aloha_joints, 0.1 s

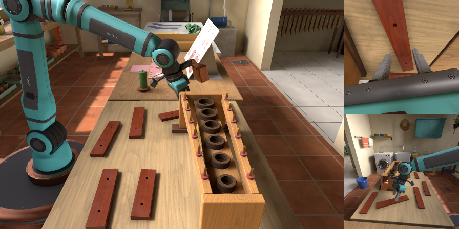R joints 16 1 110 14 53 -41, 700 -137 54, 31 11 -94, -32 95 0, 48. Camera 581 -1049 506, 7 87 -48, 100 -8 0
[0.276, 0.026, 1.914, 0.237, 0.929, -0.714, 0.44]

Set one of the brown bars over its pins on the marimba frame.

[0.274, 0.028, 1.919, 0.237, 0.920, -0.719, 0.44]
